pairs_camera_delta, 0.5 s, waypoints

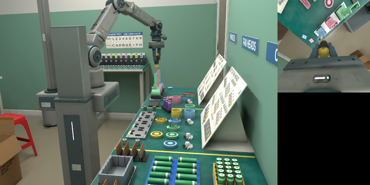R 127 -238 1871, 4 97 24, -76 18 -63, 31. Base. Camera 1285, -4 -97 -24

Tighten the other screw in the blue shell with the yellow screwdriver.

position x=-4 y=+3 z=+0 rotation rx=+2.1 ry=+66.7 rz=+16.7 grip=-31 | base forward=+0 left=+0 turn_left=+0.0
